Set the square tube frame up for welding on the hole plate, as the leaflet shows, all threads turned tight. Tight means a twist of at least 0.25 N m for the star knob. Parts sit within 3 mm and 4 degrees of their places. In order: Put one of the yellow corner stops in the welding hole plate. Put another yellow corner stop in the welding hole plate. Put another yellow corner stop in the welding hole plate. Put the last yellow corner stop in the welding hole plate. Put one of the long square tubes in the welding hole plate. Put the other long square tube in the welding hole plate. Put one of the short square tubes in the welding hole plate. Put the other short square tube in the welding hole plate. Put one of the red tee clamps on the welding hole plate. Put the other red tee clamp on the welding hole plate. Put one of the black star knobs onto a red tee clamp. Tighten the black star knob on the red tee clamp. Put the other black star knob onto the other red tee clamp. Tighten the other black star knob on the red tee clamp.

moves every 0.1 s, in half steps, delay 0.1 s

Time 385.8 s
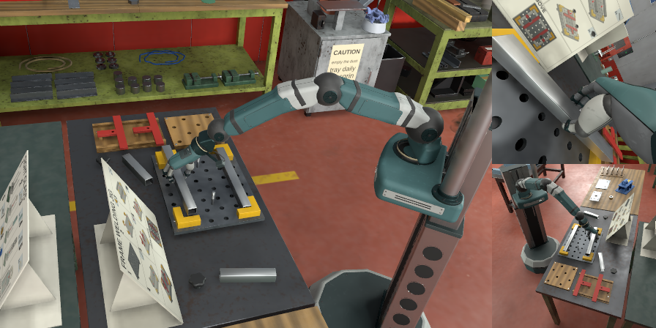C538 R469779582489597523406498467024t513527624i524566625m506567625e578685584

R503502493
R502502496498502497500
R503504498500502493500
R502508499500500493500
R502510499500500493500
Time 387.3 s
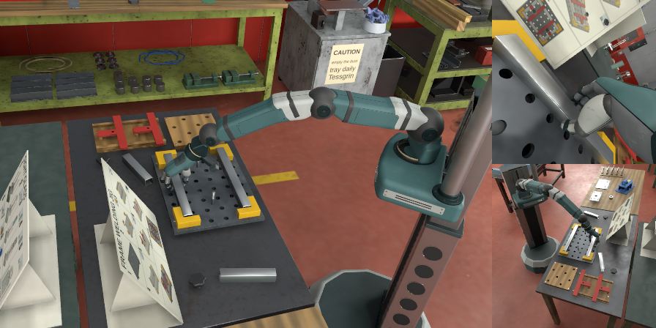C538 R468785581499597522405507468024t515526625i524565625m506565625e575696584

hold
R500504500t502523493i499492498m500491497
Rt500508498i500497499m500497499
Rt500499500i500501500m500501500
Rt500497500i500503500m500503500
R500502500t500496499i500506500m500506500
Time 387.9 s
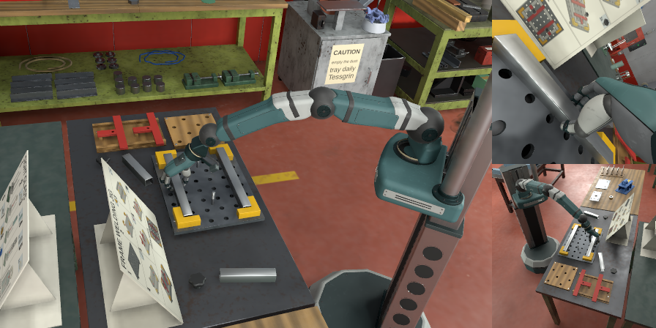C538 R468786581499597522405506468028t515523625i524566625m506566625e575696584

Rt500491499i500512500m500511500
Ri500508501m500508501
Rt500496500
hold
Rt500502500
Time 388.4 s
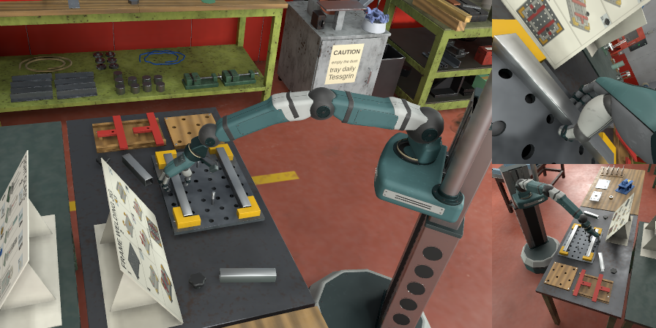C538 R468786581499597522405507468045t515516624i524576625m506576626e575697584

hold
hold
Ri499501500
hold
R501502502
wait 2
R498484501t500498501i500502500m500502500
R501466502i501503500
R505454504504492502500t500499500i501502500
R509454506512484506500
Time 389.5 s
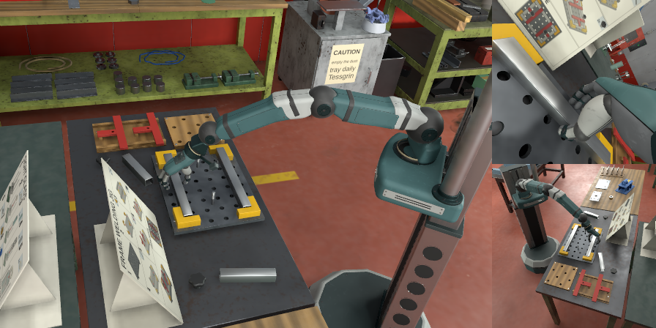C538 R468782581499597523406507468048t515515625i524579625m507578626e576692584

R514454510522472511500
R519452514530462516500i500499500
R522454514533460516500
R521462512531466513500
R514476510523476509500
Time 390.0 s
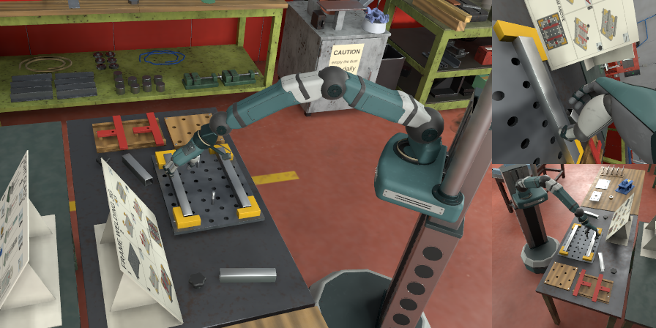C538 R472769585478589541418506443047t515516624i524578625m507578626e582674584

R507486507513486505500
R503494505507494503500
hold
hold
hold
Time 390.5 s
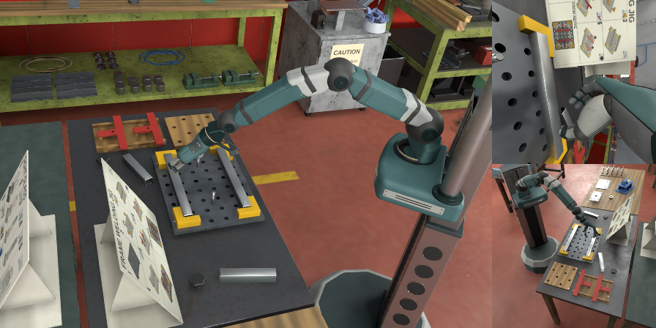C538 R473766586471584546423509436047t515516624i524578625m507578626e583672584

B504500500
B514500500
B529500500
B544500501
B554500501
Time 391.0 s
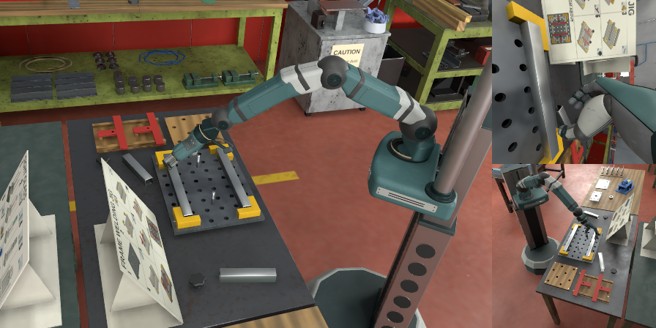C538 R463766590471584546423508437047t515516624i524578625m507578626e573672588

B558500501
B557500501
B551500501
B541500501
B527500501
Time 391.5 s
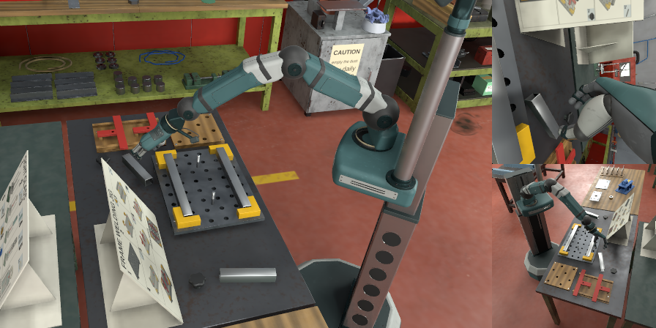C538 R437767601471584546423509436047t515516624i524578625m507578626e548672599

hold
hold
hold
hold
hold
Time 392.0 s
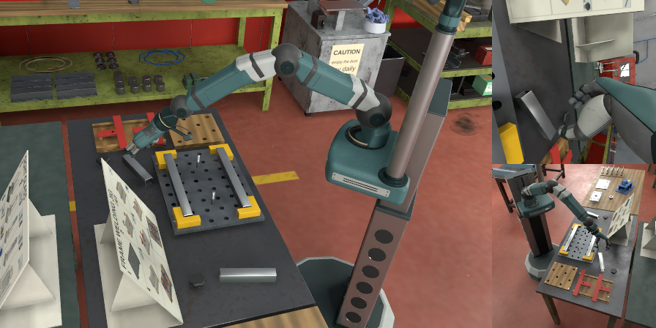C538 R435766601471584546423509436047t515516624i524578625m507578626e545672599

hold
hold
hold
R498502501
R498516504
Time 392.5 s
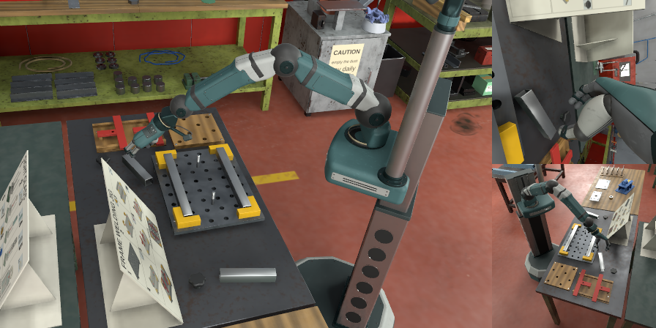C538 R435766602471584546423509436047t515516624i524578625m507578626e545672600

R496532508501500497500
R492556513
R490574517501502497500
R490580517499502496500
R490572514
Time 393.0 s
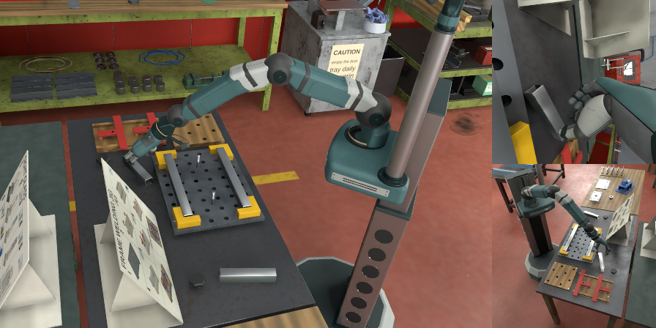C538 R433781605474584547423511437047t515516624i524578625m507578626e540684601

R496560508502500499500
R499546503
R500530500
R500520500500500500500
hold
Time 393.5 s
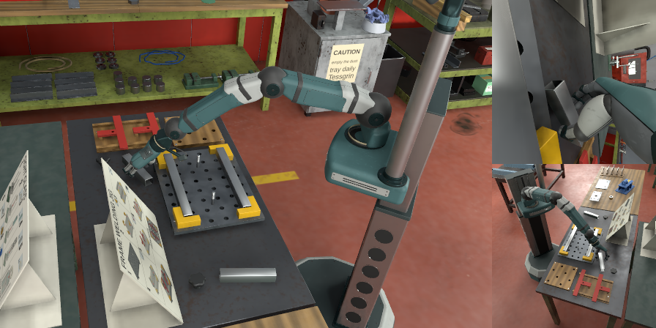C538 R432793606475584547423512437047t515516624i524578625m507578626e538693601

R500504500
hold
hold
Ri500501500
hold
Rt500505500i500495500m500494500
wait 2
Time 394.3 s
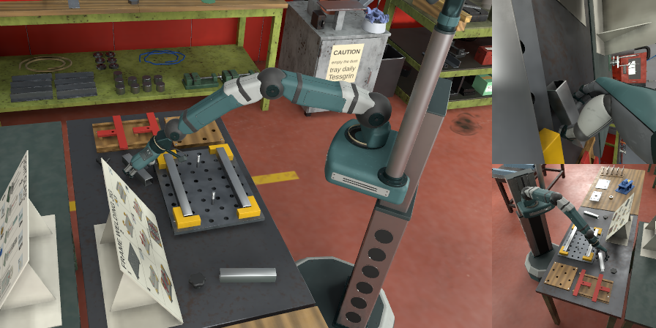C538 R432793606475584547423512437040t515519624i524574625m507574626e538693601

Rt500504500i500495500m500494500
Rt500503500i500495500m500494500
Rt500503500i500495500m500494500
Rt500504500i500495500m500494500
Rt500504500i500495500m500500499
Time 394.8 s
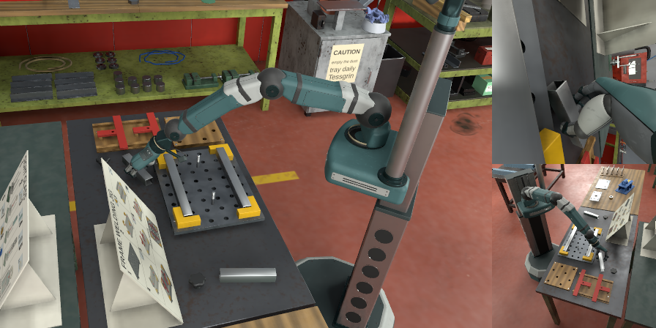C538 R432793606475584547423512437029t515523624i524568625m507567626e538693601

Rt500499500i500497500
Rt501510498i499496499m500494498
Rt502520494i499491497m499488496
Rt503529491i498487496m499485495
hold
Rt502528491i498486496m499486495
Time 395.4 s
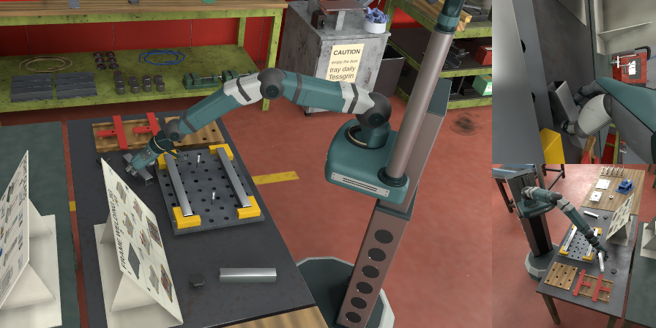C538 R432793606475584547423512437025t515526624i523566625m506565625e538693601

hold
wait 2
R501482502
R501462502
R498438501
R501428497
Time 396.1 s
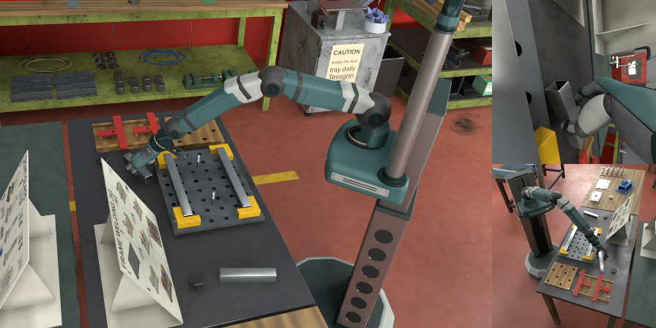C538 R432788606475584547423512437025t515526624i523566625m506564626e539688601

R508436487500498500500
R516452474501496502500
R523468460501492502500
R530480445501490502500
R543486429501488502500
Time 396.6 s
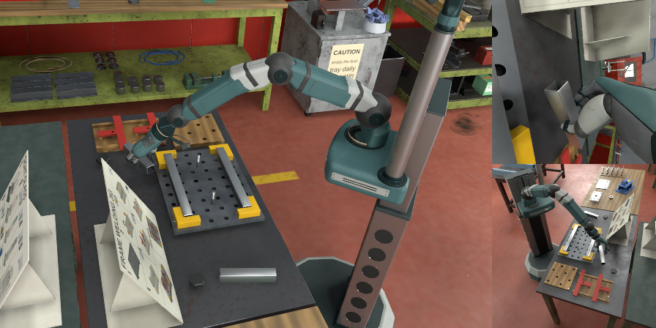C538 R436776599472584547426512434025t515526624i523566625m506564626e543676598

R556486415501484502500
R564484410501482502500
R569484406502482503500
R571486410502482503500
R575486412501482502500
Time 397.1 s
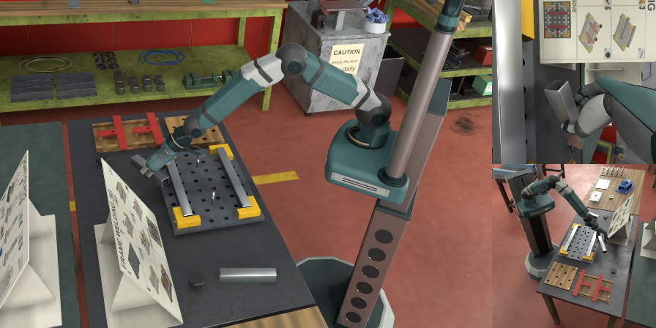C538 R451772576463582543436511424024t515526624i523566625m506564626e551663588

R580486416501482502500
R584484418501480504500
R587484421501480504500
R589486424499480503500t501527490m500485493
R591486428501480502500
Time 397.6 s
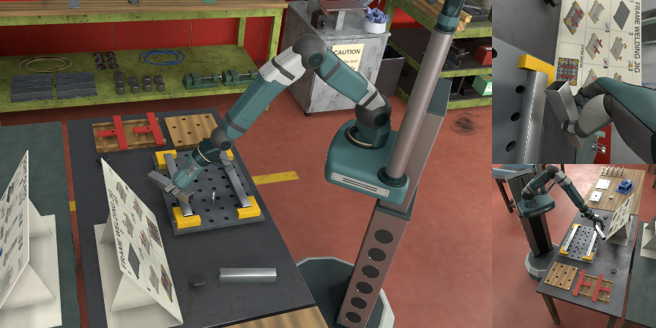C538 R472769555453581536450509414024t515526624i523566625m506564626e562652580

R594486433501480502500
R600484436501478504500
R602484440501478504500
R604484446499478503500
R605484452499478503500
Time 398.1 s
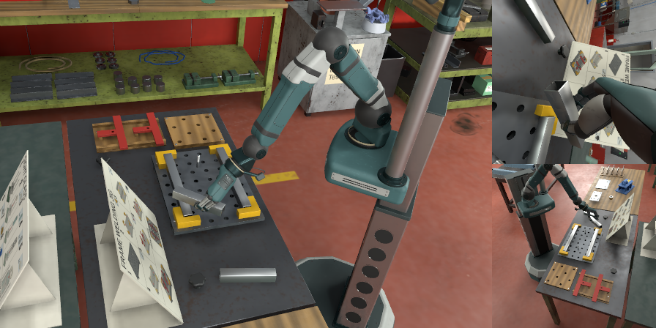C538 R497765538444578526467508406024t515526624i523565625m507564626e575643574

R609484457499478503500
R607484461499478503500
R593486470499480503500
R575490478499484503500
R550492488499490503500
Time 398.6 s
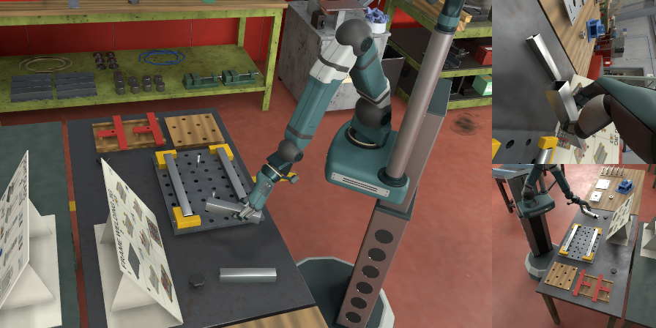C538 R523761528437576515485507401024t515526624i523565625m507564626e587636573

R529494492500494500500
R514498495
R506500498
hold
hold
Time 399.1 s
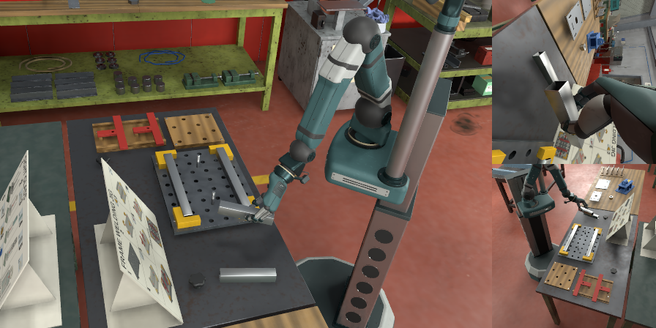C538 R528760526437576512489507401024t515526624i523565625m507564626e589635573

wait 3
R498496501
hold
R500498500
hold
R500498500
B501500498
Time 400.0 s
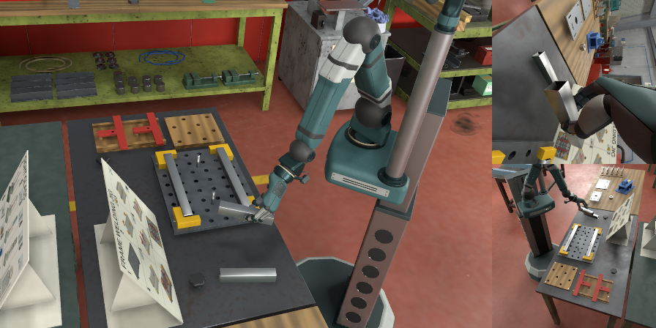C538 R528760526437576512489507401024t515526624i523565625m507564626e589635573

B504500492
B507500482
B511500472
B515499463
R499498503 B519499455
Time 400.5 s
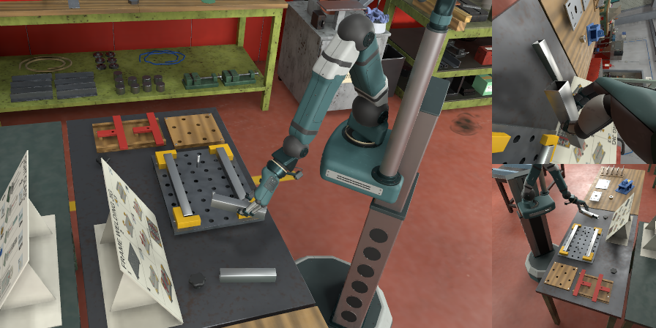C538 R519760536438576517482507402024t515526624i523565625m507564626e584635579

B523499447
B526499440
R499498503 B528498433
B530498428
R499498503 B532498424
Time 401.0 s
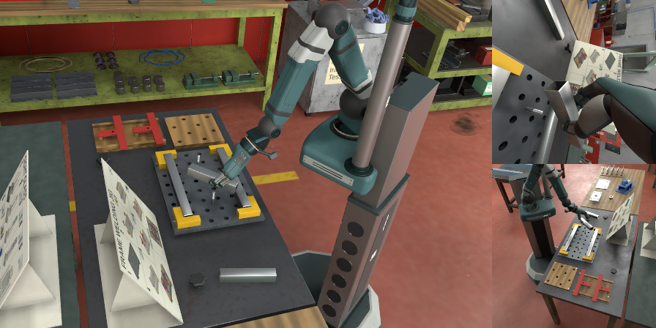C538 R497760571443576531460507409024t515526624i523565625m507564626e569635597

B534498421
B535497417
B535497416
Rt502527491m499484492 B535497417
R503498501 B535497418
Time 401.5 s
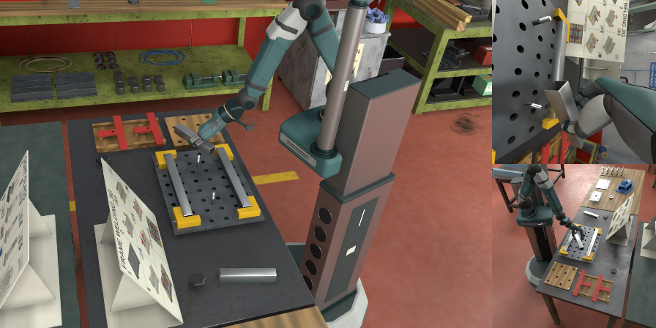C538 R480760623455576547434507425024t515526624i523565625m507564625e557635627

B534497420
B533497423
B531498428
R502498499501500502500 B529498433
B526498438
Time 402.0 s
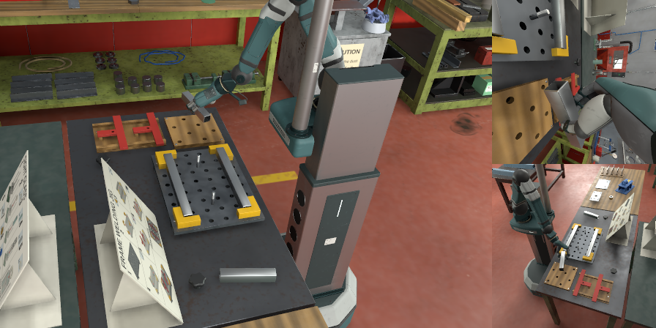C538 R479760674469576557416507446024t515526624i523565625m507564625e554635655

B523498445
B520499454
B517499462
B513499470
R502498499 B508499478
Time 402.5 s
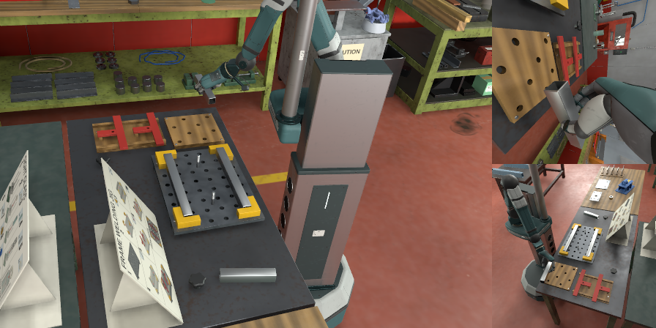C538 R485760703479576561409507460024t515526624i523565625m507564625e556636673

B504499488
R499496496 B501499497
B501499506
B503500514
B504500522
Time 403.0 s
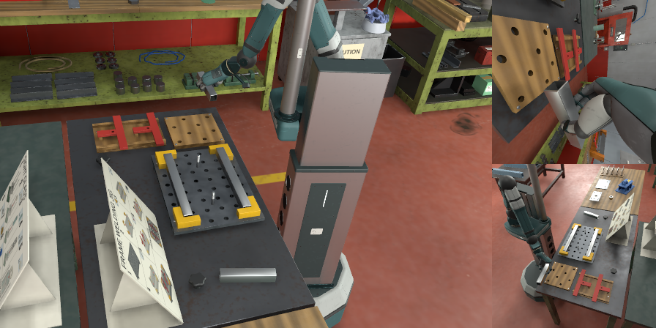C538 R485760704479576561409507460024t515526624i523565625m507564625e556635674

R501500502500500500500 B505500530
R502498499 B507500538
B508500545
R500498500 B509500552
B511500558
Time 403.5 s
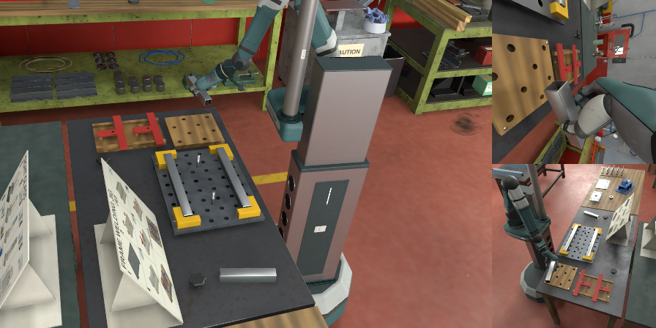C538 R477760691470576558415507447024t515526624i523565625m507564625e552635671

B512500564
B513500570
B514500575
B514501579
B515501584
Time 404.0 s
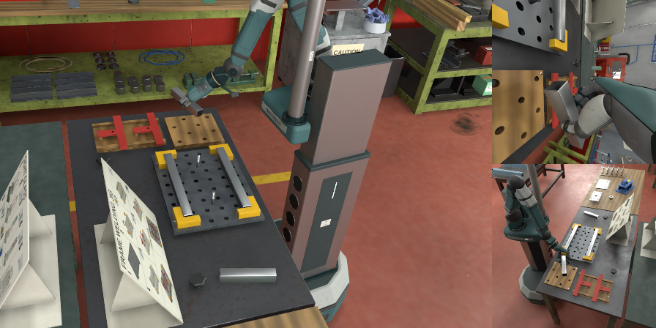C538 R468760666457576548431507428024t515526624i523565625m507564625e545635665

R502498499 B515501586
B516501588
B516501590
B517501591
B517501590
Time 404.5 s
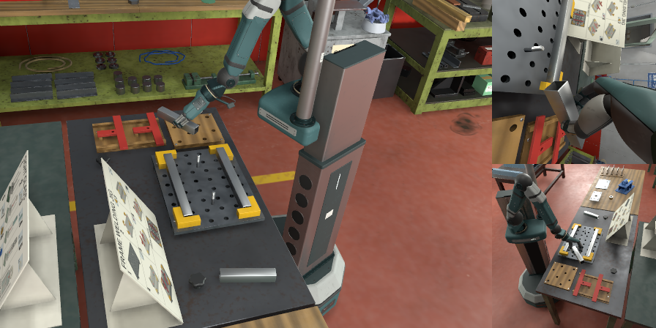C538 R466760633444576533456507410024t515526624i523565625m507564625e539635656

B516501590
B516501589
R502498499t501527492i499487496m499484492 B516501586
B515501583
B514501580
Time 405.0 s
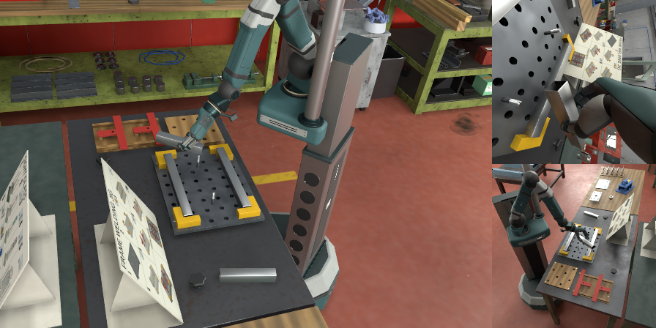C538 R473760601437576515485507401024t515525624i524565625m507564625e537635645

B514501575
B513501569
B512501564
B511501558
B509501551
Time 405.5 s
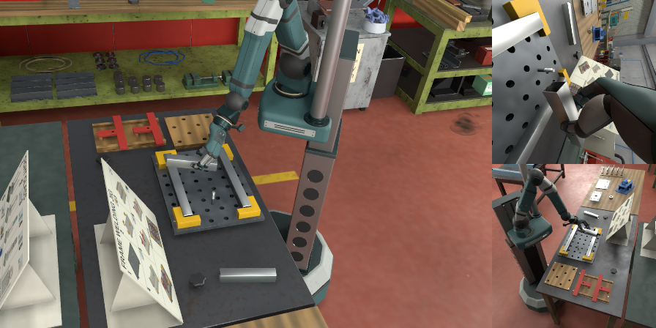C538 R486760578435576499510507401024t515525625i524565625m507564625e537635637

R498498501 B508500544
B507500535
B506500528
R499500503 B504500521
B502500513
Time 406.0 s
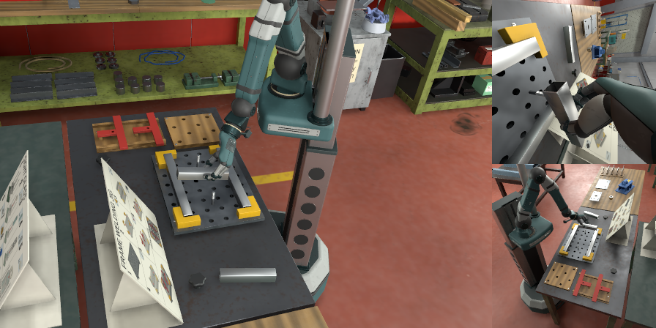C538 R495760568436576491522507403024t515525625i524565625m507564625e538635632

R499498503
hold
hold
hold
Rt502528490i498489496
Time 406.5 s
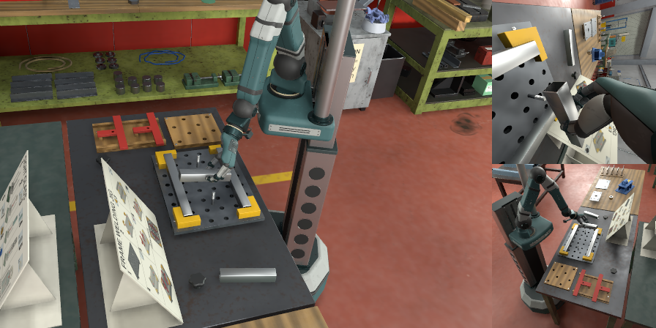C538 R495760567436576491523507403024t515525625i524565625m507564625e538635632

hold
hold
R509508492499498498500
R518522480497496499500
R528538466496494498500
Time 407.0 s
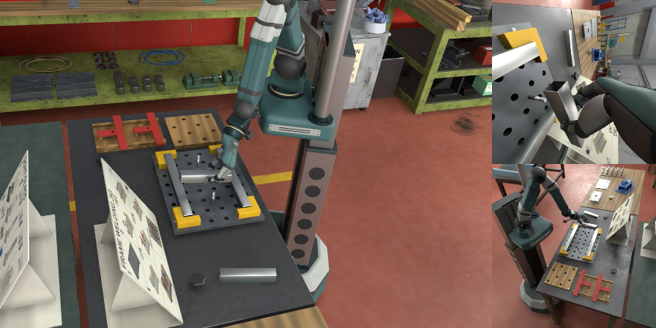C538 R497762566436576489524506403024t515525624i524565625m507564625e537637629

R537548458495492496500
R539546458495494496500
R535538466495494496500
R526524477496496498500
R516514489
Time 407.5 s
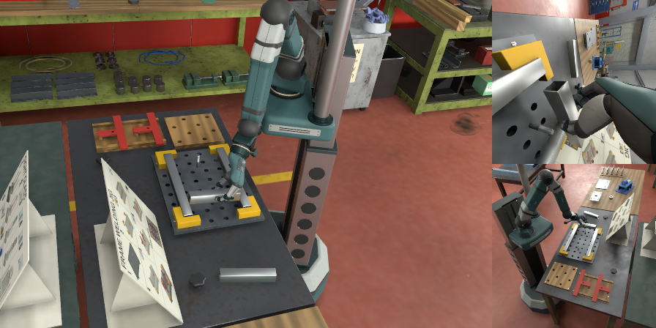C538 R505773556439578483529502404024t515525624i524565625m507564625e536645617

R509506496
hold
R502498499
hold
R500498500500500500500
hold
R501502502499498503500
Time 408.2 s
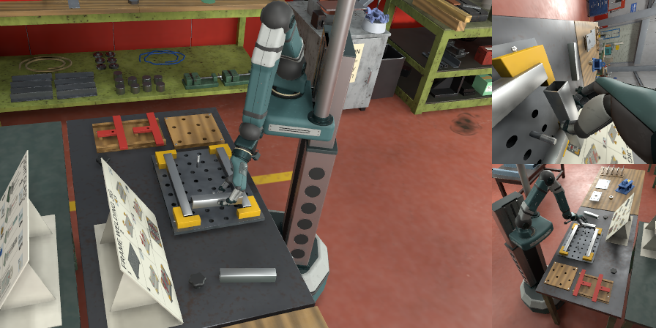C538 R506774555440578482529501404024t515525624i524565625m507564625e537646616

R500510500
R500516500499498503500
R501518502499498503500
R504512502
R508506504
